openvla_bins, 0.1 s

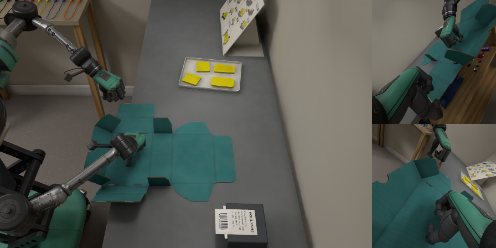R -194 109 1213, -1 64 77, 4 -77 64, 9, tips 16 15 107, 20 35 72, 6 44 74, -10 40 66, -21 39 59. L -273 -81 1349, 23 75 62, -83 -17 52, 9, tips 16 -16 107, 20 -35 72, 6 -44 74, -10 -40 66, -22 -39 60. Base. Camera 973, -1 -68 -73

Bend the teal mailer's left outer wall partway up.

128 129 129 128 128 128 24 128 128 128 128 128 128 128 128 128 128 128 128 128 128 128 128 130 131 128 128 128 24 128 128 128 128 128 128 128 128 128 128 128 128 128 128 128 128 128 128
